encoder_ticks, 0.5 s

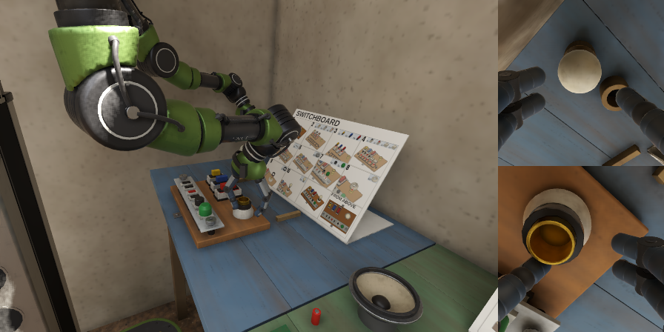R joints -12 -2 87 36 -104 64, 387 -94 879, 0 0 -100, 64 -76 0, 47, tips 0 -32 145, 12 32 147, -12 32 146. L joints 19 28 55 40 -74 97, 634 338 927, 0 0 -100, 57 -82 0, 55, tips 0 37 146, 12 -35 146, -12 -36 147. Torso joints 806. Base. Camera 73 -599 1226, 49 79 -36, 85 -52 3
1913,2022,3037,2454,870,2781,47,0,-32,145,12,32,147,-12,32,146,2264,2363,2669,2503,1210,3155,55,0,37,146,12,-35,146,-12,-36,147,806,0,0,2048

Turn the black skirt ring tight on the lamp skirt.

1869,2038,3021,2467,900,2818,49,0,-34,145,12,32,147,-12,32,146,2265,2361,2674,2503,1208,3156,55,0,37,146,12,-35,146,-12,-35,147,806,0,0,2049
